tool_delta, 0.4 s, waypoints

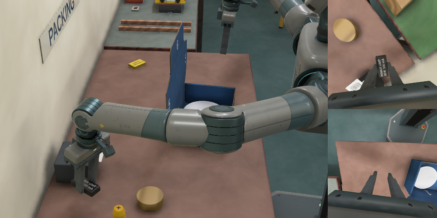R 236 879 1815, -8 100 2, -19 0 -98, 40. L -224 960 1101, -13 99 11, -61 0 -80, 37. Base. Camera 1041, 0 54 84, 100 0 0

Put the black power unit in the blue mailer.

R501500500500500500500 L568366428497500486495 B500500500
